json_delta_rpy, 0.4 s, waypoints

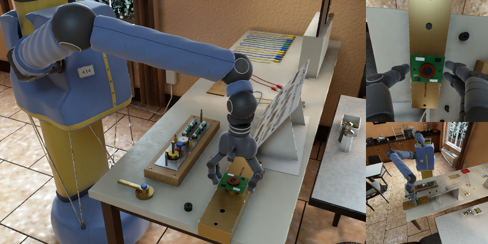R 928 -85 83, -2 -1 -100, -96 -29 2, 82, tips 0 -53 177, 15 52 178, -15 52 178. Base. Camera 1393 -814 816, -58 63 -52, 74 67 -1

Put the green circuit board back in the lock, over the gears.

{"arm": {"position": {"x": -0.3, "y": 0.1, "z": 2.8}, "grip": 0.40, "thumb": {"thumb_x": 0.0, "thumb_y": 6.8, "thumb_z": 0.2}, "index": {"index_x": 0.0, "index_y": -5.2, "index_z": 0.1}, "middle": {"middle_x": 0.0, "middle_y": -5.5, "middle_z": 0.1}}}
